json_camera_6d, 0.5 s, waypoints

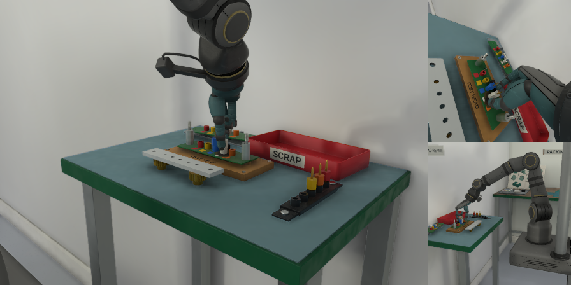R 15 -5 615, 0 96 27, 21 -26 94, 12, tips 12 22 105, 13 57 105, 6 36 62. Base. Camera 206, 0 -96 -27
{"arm": {"position": [0.015, -0.005, 0.615], "rotation": [-0.978, -0.058, 0.201, 0.209, -0.260, 0.943], "gripper": 0.012, "thumb": [0.012, 0.022, 0.105], "index": [0.013, 0.057, 0.105], "middle": [0.006, 0.036, 0.062]}, "base": [0.000, 0.000, 0.000]}

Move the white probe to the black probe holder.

{"arm": {"position": [0.016, -0.005, 0.615], "rotation": [-0.978, -0.058, 0.201, 0.209, -0.260, 0.943], "gripper": 0.000, "thumb": [0.013, 0.031, 0.105], "index": [0.013, 0.048, 0.105], "middle": [0.006, 0.036, 0.062]}, "base": [0.000, 0.000, 0.000]}
